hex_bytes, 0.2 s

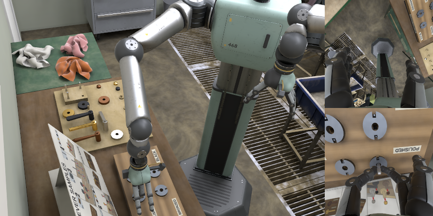R -17 1085 710, 3 100 -7, 33 -8 -94, 2, tips 0 -11 145, 23 83 143, 0 9 146, -23 84 143. L 402 733 829, 0 100 0, -95 0 31, 126, tips 0 76 145, 23 -74 147, 0 -74 147, -23 -74 147. Base. Camera 1160, 4 68 73, 100 -6 0

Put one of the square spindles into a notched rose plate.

7FE7FB85E7FC7F580CFFF800800800800800800800800800800800800800800800800800800000800800800800800800800800800800800800800800800
